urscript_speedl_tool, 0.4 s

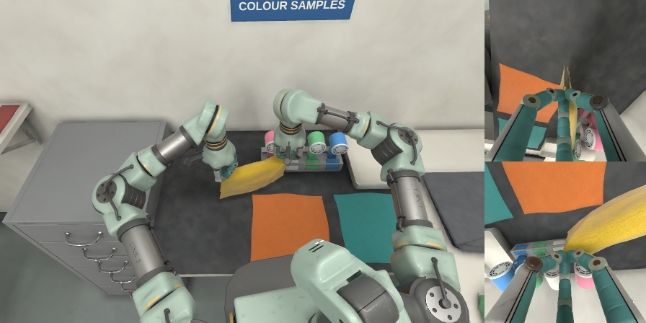R 132 706 594, 7 99 16, -78 -5 63, 0, tips 0 -6 147, 6 5 147, -9 4 148. L -69 704 519, 5 100 5, -78 1 63, 0, tips 0 8 147, 6 -4 145, -5 -6 147. Base. Camera 892, -1 78 63, 100 2 0

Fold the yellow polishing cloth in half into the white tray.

speedl(in_tool([0.001, 0.000, -0.001, 0.00, 0.00, 0.00]), a=5) # right
rq_move(224) # right
set_thumb([0.000, 0.000, 0.000]) # right
set_index([0.000, 0.000, 0.000]) # right
set_middle([0.000, 0.000, 0.000]) # right
speedl(in_tool([0.001, 0.001, 0.000, 0.00, 0.00, 0.00]), a=5) # left
rq_move(231) # left
set_thumb([0.000, 0.000, 0.000]) # left
set_index([0.000, 0.000, 0.000]) # left
set_middle([0.000, 0.000, 0.000]) # left
set_base([-0.014, -0.101, -0.055])
